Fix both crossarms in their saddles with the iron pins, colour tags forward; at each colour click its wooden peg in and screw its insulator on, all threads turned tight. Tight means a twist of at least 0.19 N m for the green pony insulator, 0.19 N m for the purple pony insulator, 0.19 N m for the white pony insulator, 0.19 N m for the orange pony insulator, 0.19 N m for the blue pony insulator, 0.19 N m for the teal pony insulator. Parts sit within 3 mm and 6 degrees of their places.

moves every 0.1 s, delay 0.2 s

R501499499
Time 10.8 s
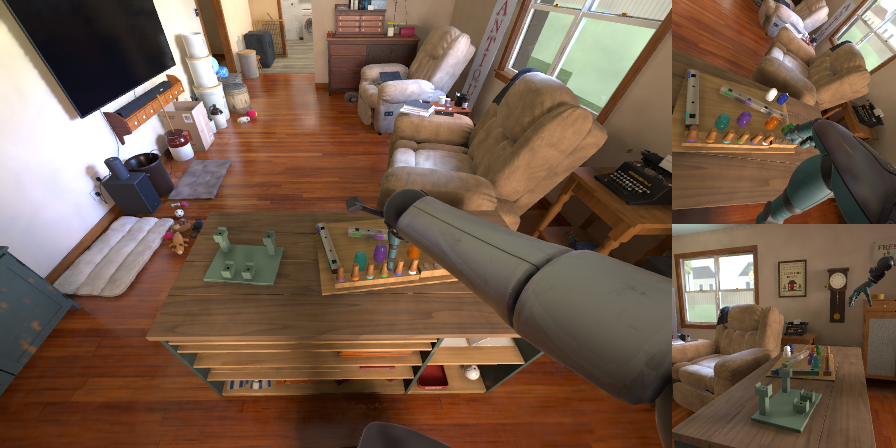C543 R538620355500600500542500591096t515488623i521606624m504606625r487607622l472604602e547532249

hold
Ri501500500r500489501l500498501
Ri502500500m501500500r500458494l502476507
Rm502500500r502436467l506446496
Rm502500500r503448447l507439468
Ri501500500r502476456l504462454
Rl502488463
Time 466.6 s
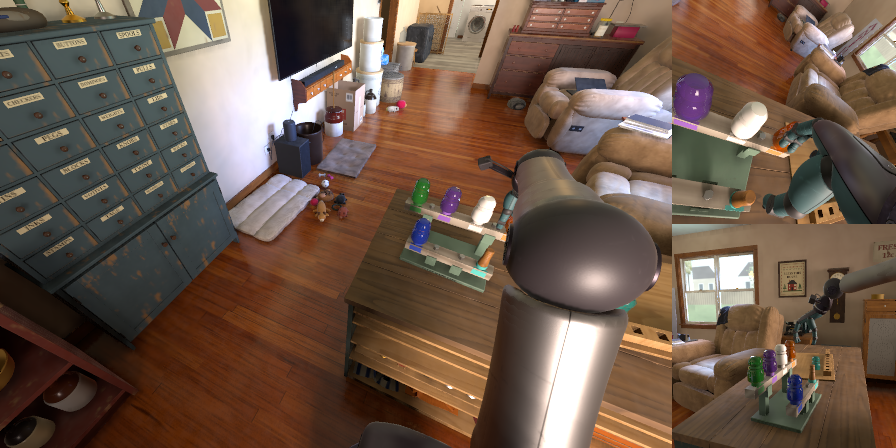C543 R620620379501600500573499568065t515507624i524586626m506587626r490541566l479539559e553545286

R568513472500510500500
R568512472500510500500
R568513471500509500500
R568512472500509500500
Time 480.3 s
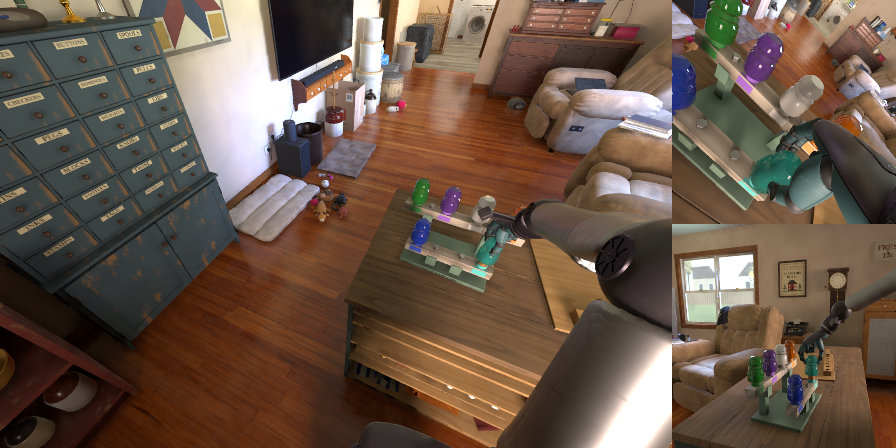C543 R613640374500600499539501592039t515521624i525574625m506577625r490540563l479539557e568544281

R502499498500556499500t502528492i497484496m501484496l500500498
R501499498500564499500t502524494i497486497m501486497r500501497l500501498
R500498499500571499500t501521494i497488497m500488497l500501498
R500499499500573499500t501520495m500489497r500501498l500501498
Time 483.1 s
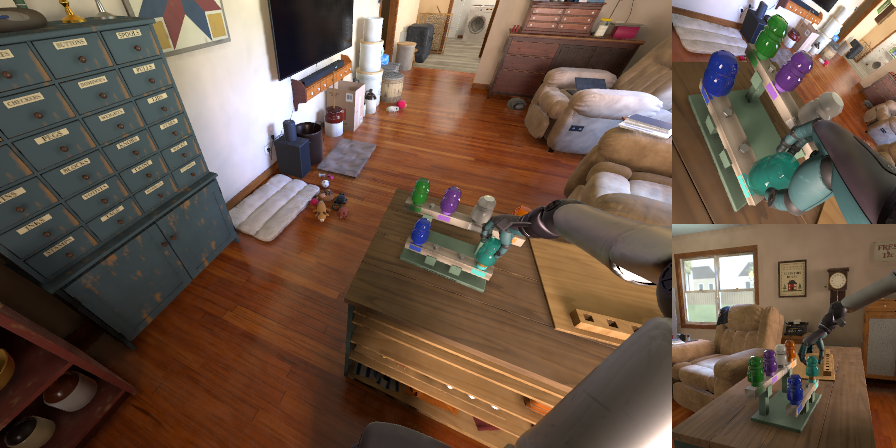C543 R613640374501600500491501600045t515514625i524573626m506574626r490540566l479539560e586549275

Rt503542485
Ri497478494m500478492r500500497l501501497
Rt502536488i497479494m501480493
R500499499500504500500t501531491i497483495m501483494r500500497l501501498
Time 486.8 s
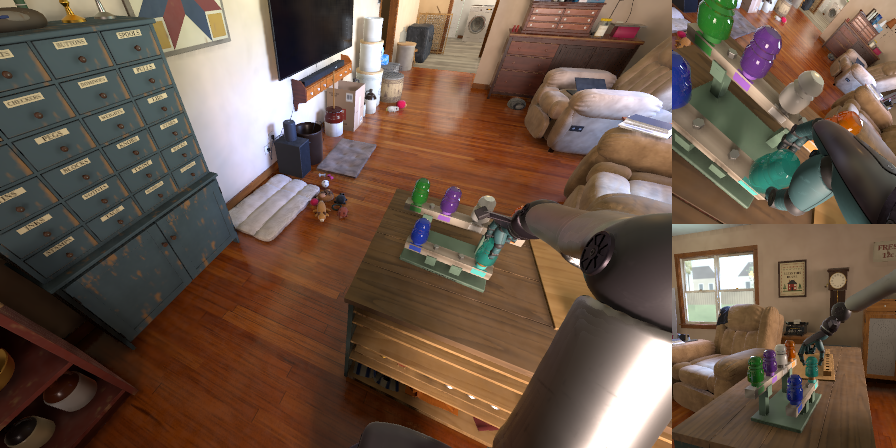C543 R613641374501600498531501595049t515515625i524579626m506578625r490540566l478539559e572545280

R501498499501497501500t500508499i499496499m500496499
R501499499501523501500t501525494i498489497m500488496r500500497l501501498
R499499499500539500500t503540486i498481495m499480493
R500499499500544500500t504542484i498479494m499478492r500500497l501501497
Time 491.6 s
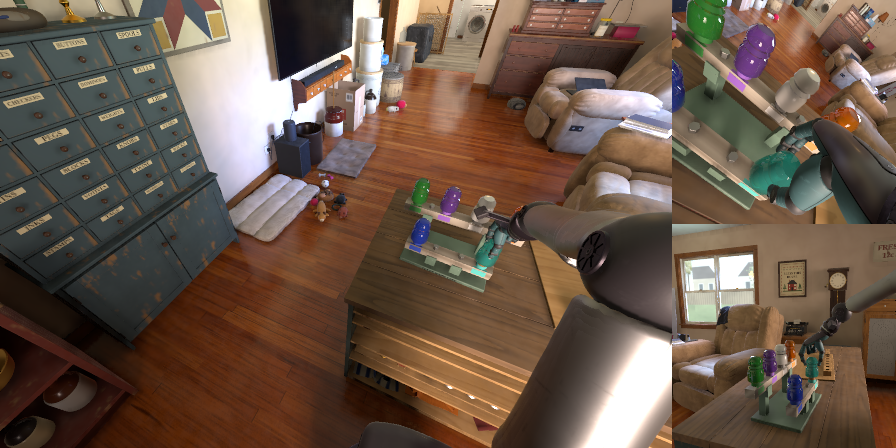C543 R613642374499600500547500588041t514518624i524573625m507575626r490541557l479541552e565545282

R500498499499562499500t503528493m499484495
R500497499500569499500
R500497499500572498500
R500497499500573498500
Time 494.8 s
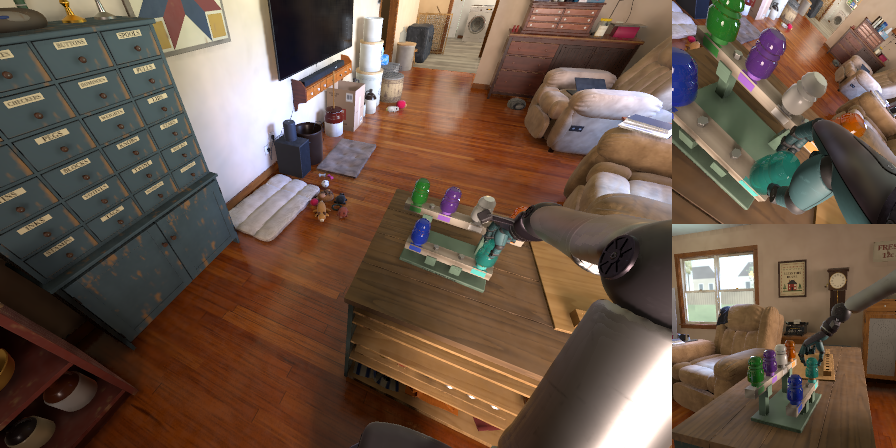C543 R613642374500600500538501593039t515520624i524573625m506575625r490540563l479540557e570545281

R501498499500555500500t503529492i498485497m500484495l500500498
R501498499500563499500t503525494i498487498m500485496r500501497l500500498
R500497499500570499500t502522495i499488498m500487497r500501497l500501498
R500497499500573499500t502520496i499489498m500488497l500501498
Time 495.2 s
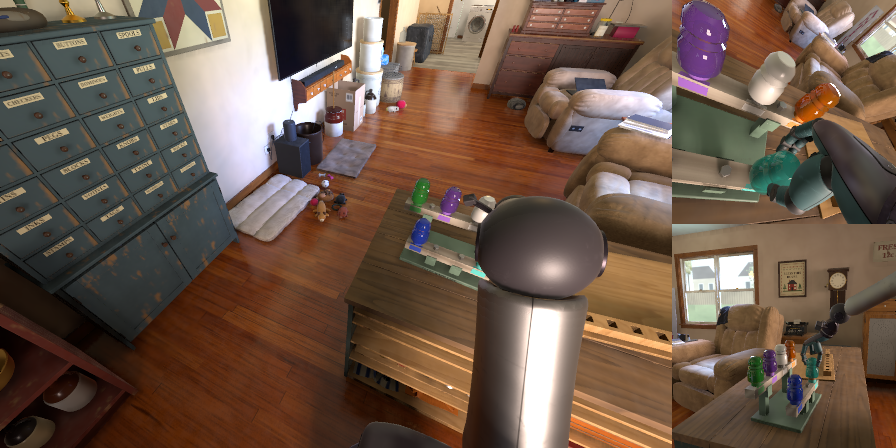C543 R614642374499600500580501560040t515520624i524573625m506575625r490540560l479540554e545549293

R500498499500574499500t502519496i499490498r500501498
R500499499500572499500t501514497i499493498m499491497
R500500499499565500500t500505499i500498499m500497499r500500501
R499500498499552501500t500499500i500501500m500501500l500500501
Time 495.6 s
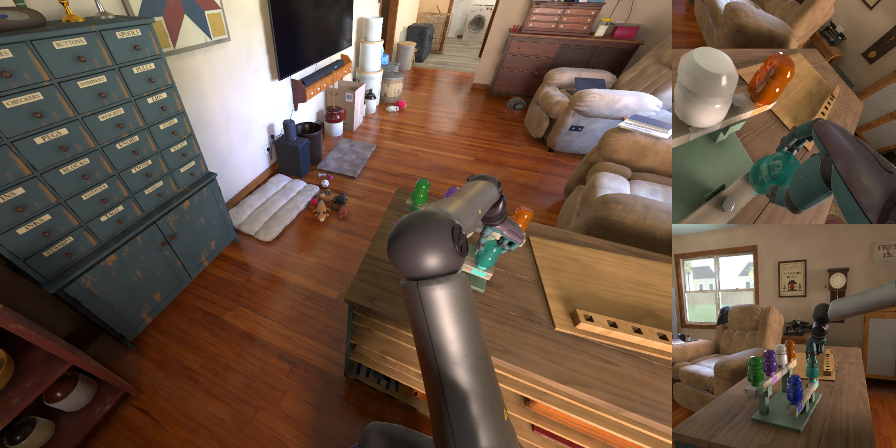C543 R614642374500600501599500484041t515518625i524573626m507575626r490541557l478541552e531568309

R500500498500522501500t500497500i500503500m500503500
R500500498500489501500t501495500i500505500m500505500
R500499498500459501500i499505500r500499503l501498503
R500499498500440501500t500499500i499503500r500498503e466456469
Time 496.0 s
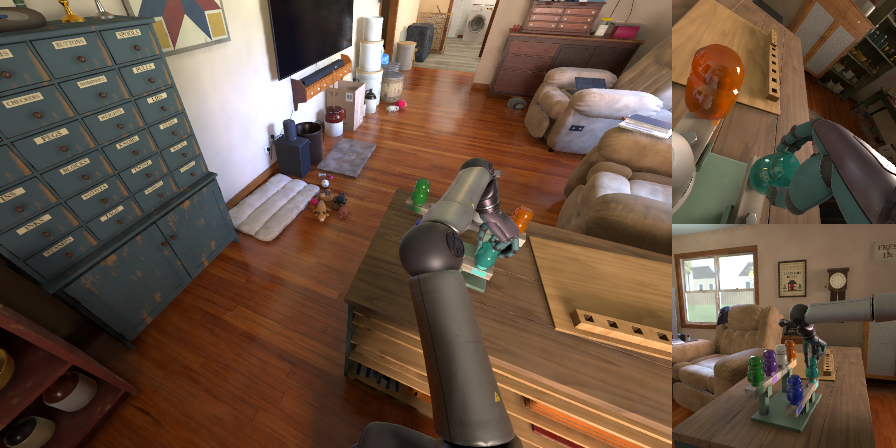C543 R614642374501600500572499430045t515517624i524575625m507578626r490541558l478541552e540583318

R501499498499431500500t500501500i499500500m500498500r500499506l500499502
R501500497500427500500i500499500l500500502
R501500497500426499500t500501500l500500502
R501501497500427499500r500500502
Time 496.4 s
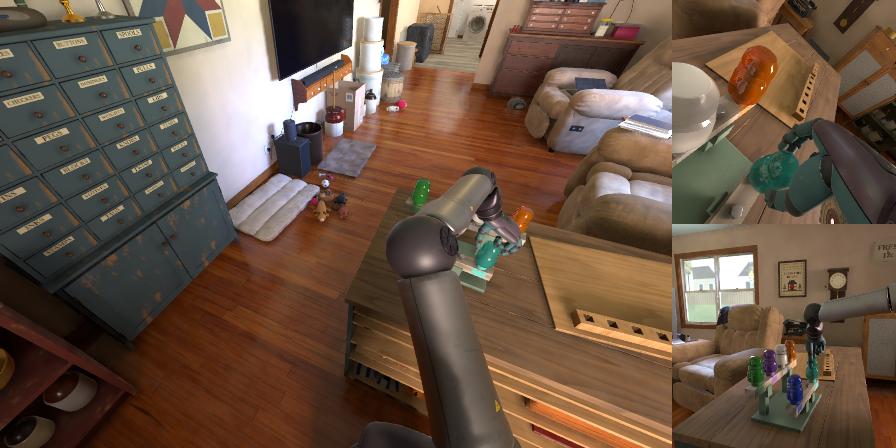C543 R614642374499600500597501478051t515514624i523580625m507581626r491540561l479539555e531570310

R500500498501435499500l500500502
R500498499502443499500
R500496500502449499500l500500502
R500495500502452499500
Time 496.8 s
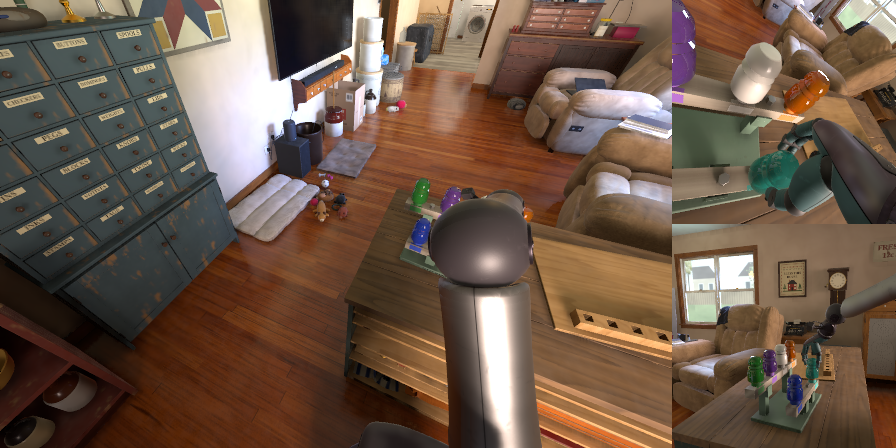C543 R614643374499600499583502555049t515515624i524579625m507579626r491540565l479539557e542551295

R501495499502453499500
R501495499502454500500t500501500i500499500m500498499
R502495500502454500500t500505500i500495500m500494499
R502495500502453500500
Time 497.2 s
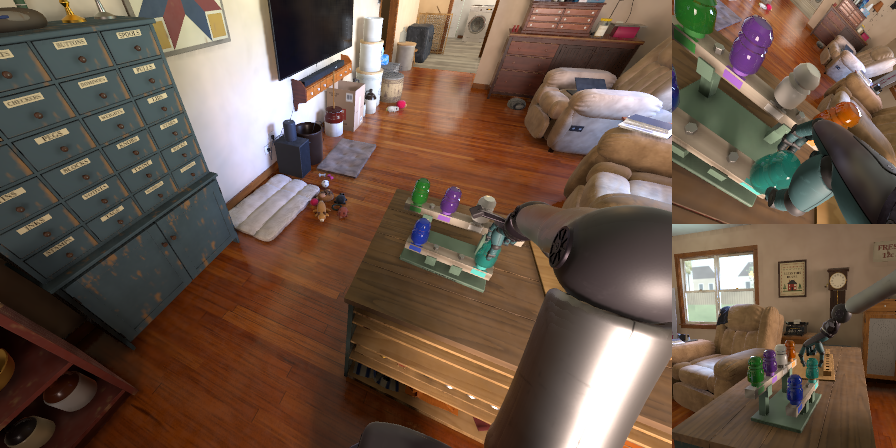C543 R613643374500600499542501591049t515515624i524579625m507579626r491540565l478539559e566545283

R502495500502462500500t499500500i500495500m500495500
R502495499502476501500t499501500i500499500m499500500
Rt500519496i499492498m499492497r500501499l501500499
Rt502537489i498485496m499484494r500500497l501500497
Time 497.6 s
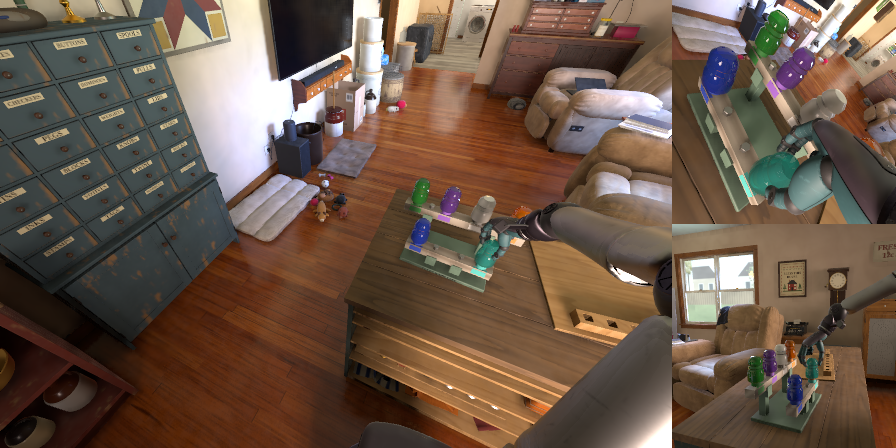C543 R613642374501600499492501600044t516516625i524574625m507575625r491540565l478539559e586549275

Rt504545483i498479494m500478492
Ri498479494r500500497
R501498499500503500500t503542484i498478494m500478492r500500497l500500498
R500499499500516500500t502540486i498479495l500501498
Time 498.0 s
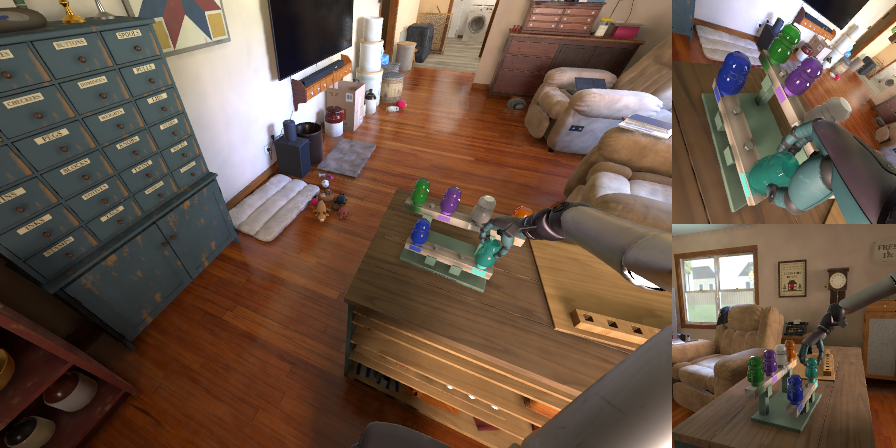C543 R613642374500600500483500599040t516519624i523573625m506575625r491540563l479539557e590551274

R500500499500530500500t502536488i498481495m499480493r499500497l501501498
R499499499500541499500t502532491i498484497m499483495r499500497l500501498
R500500499500545499500t503527493i498487497m499486496l500501498
R500500499500546500500t502522495i498490498m500488497r500501498l500500498
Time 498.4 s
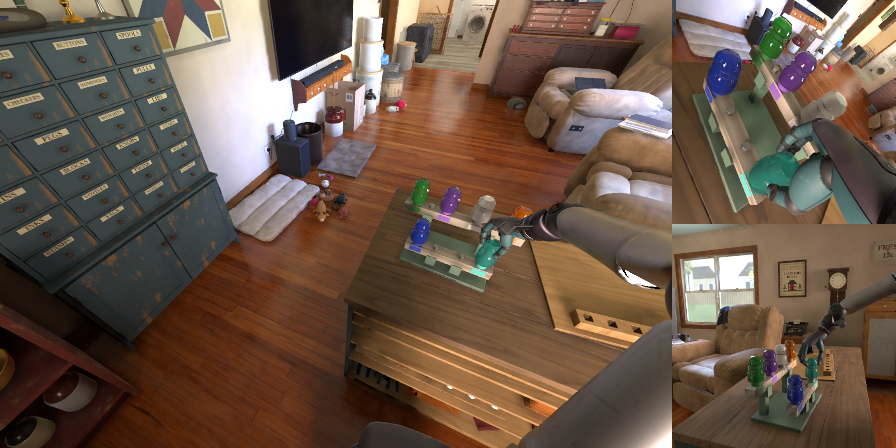C543 R613642374500600500497500600040t515519624i525572625m506575625r491540560l479540554e585549275

R500500498500546500500t502520496i498491498m500489497l500501498
R500500498500546500500t502519496
R500500498500546499500t503523495i499489498m500487497r500501499
R501500498499552499500t504527493i499487497m500485495
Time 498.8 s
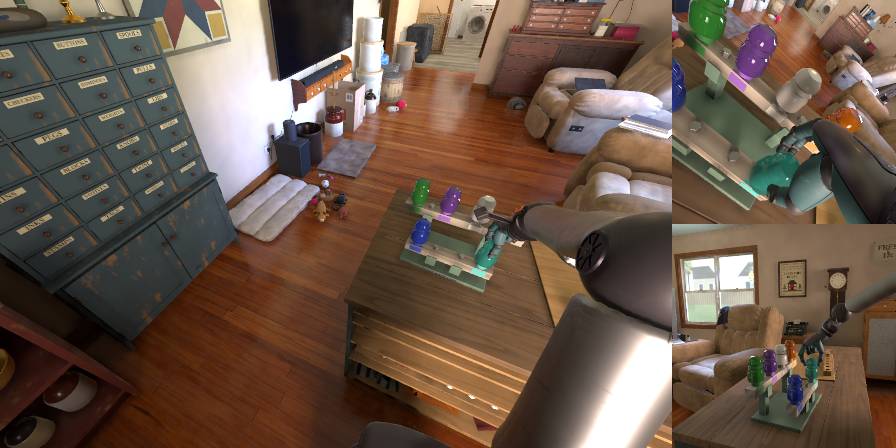C543 R613642374499600500546500589041t515518624i524573625m506575625r490540557l479541552e565545283

R501500498499561499500t504531491i498485497m500483495r500501499
R500499499499568499500t504532491r500502499
R499499499500572499500
R499499499500574499500
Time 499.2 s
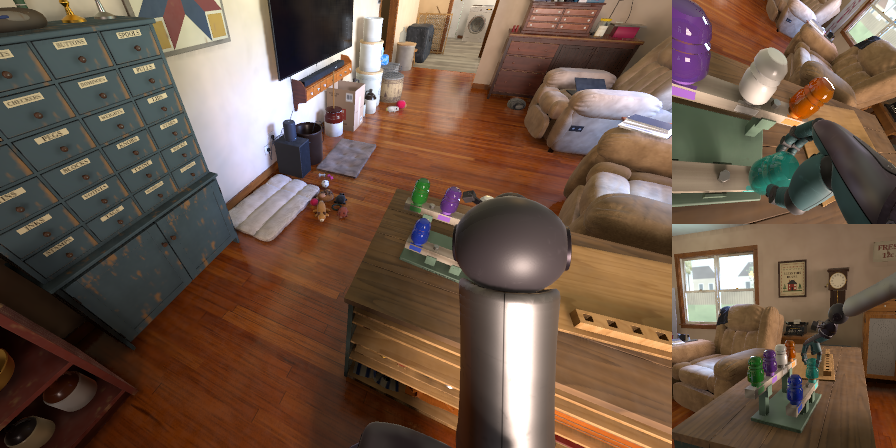C543 R614642374499600500587501549040t516518624i524573625m507574625r490541556l478541551e541552296

R499500499499574499500t503528493i498487497m499485496
R499500498499568500500t501513498i499494499m500493498
R498501498499558501500t500499500i500501500m500501500
R498501498499531501500t500497500i500503500m500503500
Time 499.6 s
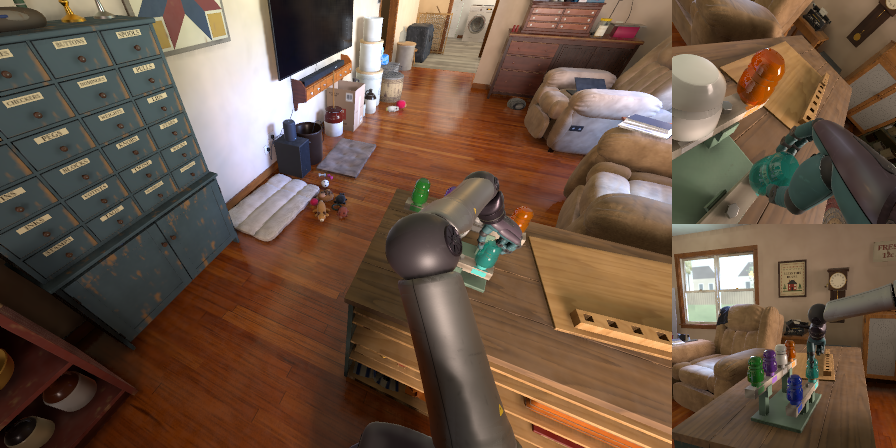C543 R614642374500600502595500470040t516518624i524573625m507574625r490543556l478541551e532572312

R499501498499499501500t501496500i500504500m500504500e499505502
R499500498499467501500i500503500
R499500498499445500500
R500499498499433500500i500501500
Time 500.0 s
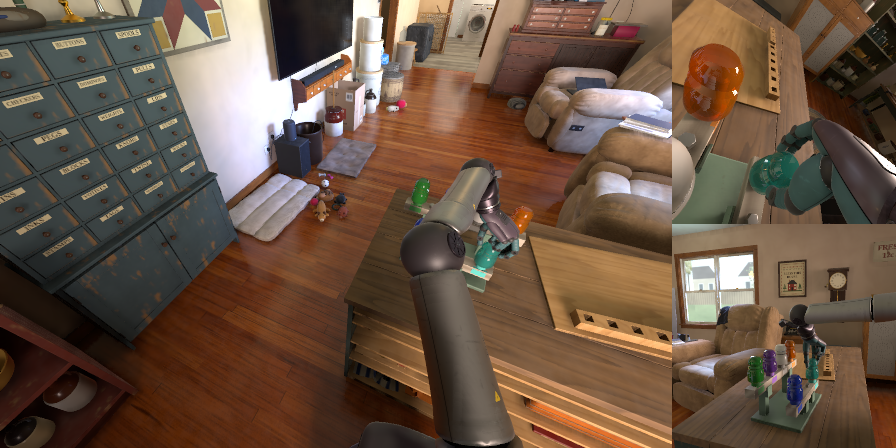C543 R614643374501600501573500432047t515516625i524576626m507578626r490543556l478541551e539582318

R500500497499428500500t500499500r500499501
R501500497500426499500t499500500m500499500r500499502l501498503
R500501497500426499500t499501500r500498506l500498505
R500500498501432499500r500499504l500499504
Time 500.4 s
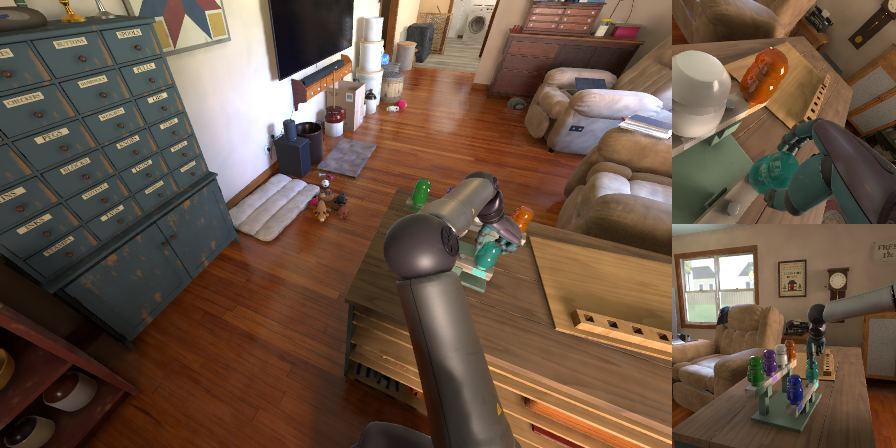C543 R614642374499600500600501492050t516513625i524578626m507579625r490543556l478541551e530567308

R499499499501440499500l500500502
R500497499501448499500t500501500r500498503l500500502
R500496499501452499500r500498503e573483463
R501496499502453499500r500499503e572492466
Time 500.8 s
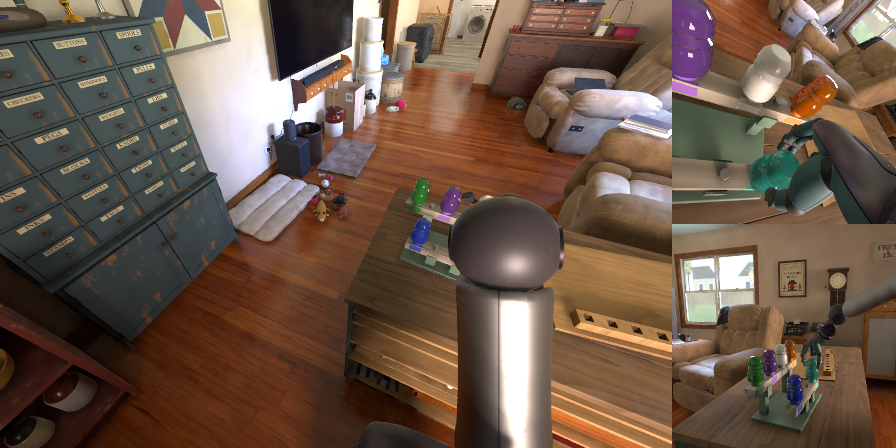C543 R614644374499600499577501564049t515514625i524578626m507579625r490541561l478540555e547549293

R501496499502452500500r500500502l501500502
R501496500502452500500t500505500i500495500m500495500r500501502l501500503
R501496500501452500500
R502496499502466500500t500501500i500495500m500495500
